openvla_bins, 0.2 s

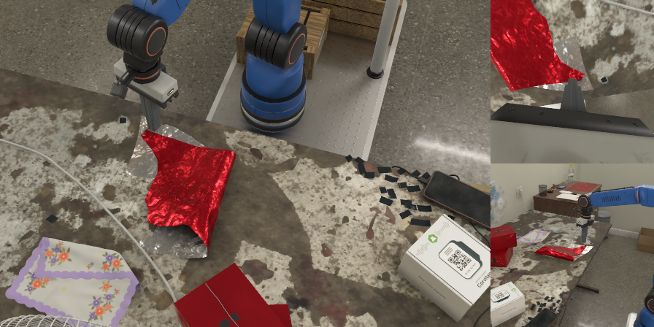R -201 -88 1401, -1 56 83, -81 -49 33, 0. Camera 1914, 0 -56 -83

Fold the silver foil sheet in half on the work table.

129 131 130 128 128 128 0
